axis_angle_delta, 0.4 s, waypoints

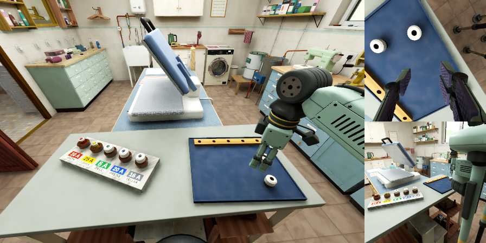R 511 -255 150, 0 1 -100, -84 54 1, 50. Base. Camera 243 -1 503, 80 -1 -60, -1 -100 0

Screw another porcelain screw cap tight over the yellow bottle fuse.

position: -1.3 -6.9 -5.3; rotation: -0.02 -0.02 1.00 24.1
